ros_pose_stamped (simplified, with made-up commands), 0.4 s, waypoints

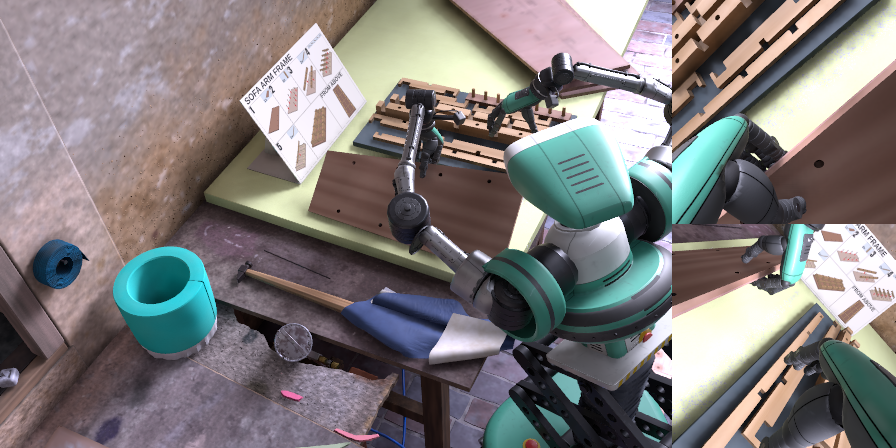R 517 -218 193, 0 0 -100, 78 62 0, 96, tips 15 -12 123, 21 104 125, 4 106 125, -13 107 122, -28 103 103. L 603 16 151, -21 48 -85, -32 79 52, 26, tips 15 -16 124, 20 -56 126, 4 -58 124, -13 -58 122, -28 -60 109. Base. Camera -474 965 1445, 60 -36 -71, -61 -78 -12
right_pose: {position: {x: 0.5171, y: -0.2177, z: 0.1930}, orientation: {x: -0.436, y: -0.900, z: 0.002, w: 0.001}}
right_gripper: {position: 0.0960}
right_thumb: {thumb_x: 0.0154, thumb_y: -0.0124, thumb_z: 0.1227}
right_index: {index_x: 0.0209, index_y: 0.1044, index_z: 0.1247}
right_middle: {middle_x: 0.0040, middle_y: 0.1061, middle_z: 0.1255}
right_ring: {ring_x: -0.0125, ring_y: 0.1067, ring_z: 0.1217}
right_little: {little_x: -0.0280, little_y: 0.1032, little_z: 0.1029}
left_pose: {position: {x: 0.6029, y: 0.0157, z: 0.1509}, orientation: {x: 0.186, y: -0.944, z: -0.266, w: 0.059}}
left_gripper: {position: 0.0255}
left_thumb: {thumb_x: 0.0151, thumb_y: -0.0160, thumb_z: 0.1238}
left_index: {index_x: 0.0204, index_y: -0.0556, index_z: 0.1264}
left_middle: {middle_x: 0.0036, middle_y: -0.0576, middle_z: 0.1242}
left_ring: {ring_x: -0.0126, ring_y: -0.0577, ring_z: 0.1221}
left_little: {little_x: -0.0277, little_y: -0.0602, little_z: 0.1091}
base: {forward: 0.0000, left: 0.0000, turn_left: 0.000}

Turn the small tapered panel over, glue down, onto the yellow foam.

right_pose: {position: {x: 0.5171, y: -0.2174, z: 0.1932}, orientation: {x: -0.436, y: -0.900, z: 0.002, w: 0.001}}
right_thumb: {thumb_x: 0.0153, thumb_y: -0.0123, thumb_z: 0.1228}
right_index: {index_x: 0.0210, index_y: 0.1060, index_z: 0.1244}
right_middle: {middle_x: 0.0044, middle_y: 0.1064, middle_z: 0.1255}
right_ring: {ring_x: -0.0129, ring_y: 0.1069, ring_z: 0.1217}
right_little: {little_x: -0.0283, little_y: 0.1044, little_z: 0.1019}
left_pose: {position: {x: 0.6084, y: 0.0015, z: 0.1005}, orientation: {x: 0.195, y: -0.936, z: -0.286, w: 0.058}}
left_gripper: {position: 0.0548}
left_thumb: {thumb_x: 0.0150, thumb_y: -0.0113, thumb_z: 0.1241}
left_index: {index_x: 0.0209, index_y: -0.0804, index_z: 0.1247}
left_middle: {middle_x: 0.0042, middle_y: -0.0787, middle_z: 0.1249}
left_ring: {ring_x: -0.0126, ring_y: -0.0795, ring_z: 0.1211}
left_little: {little_x: -0.0278, little_y: -0.0838, little_z: 0.1085}
base: {forward: 0.0002, left: 0.0000, turn_left: 0.000}
